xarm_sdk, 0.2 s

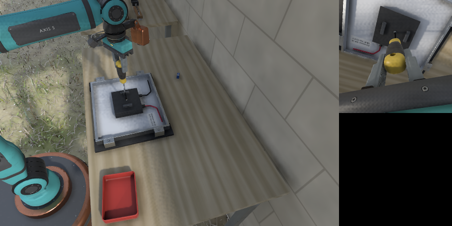R 565 -65 212, 0 0 -100, -21 98 0, 31. Camera 293 -721 734, 41 52 -75, 80 -60 3
arm.set_servo_cartesian([564.7, -64.6, 212.1, 179.8, -0.1, -167.6])
arm.set_gripper_position(241)

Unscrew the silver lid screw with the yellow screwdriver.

arm.set_servo_cartesian([564.1, -63.7, 208.1, 179.6, -0.3, -132.6])
arm.set_gripper_position(176)
